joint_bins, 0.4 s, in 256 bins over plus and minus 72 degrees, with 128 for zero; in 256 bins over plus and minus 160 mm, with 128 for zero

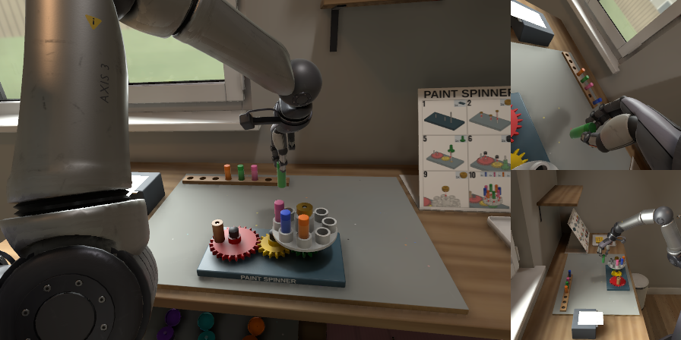R joints 153 3 -62 110 -107 49 88, 389 -453 175, 0 0 -100, 98 -19 0, 11, tips 13 27 105, 21 50 106, 5 51 105, -8 35 49. Torso joints 695. Base. Camera -146 -245 435, 87 -25 -43, -30 -95 -6

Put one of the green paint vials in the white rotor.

126 126 118 139 135 138 109 0 128 128 128 128 128 128 128 128 128 128 128 128 128 128 128 128
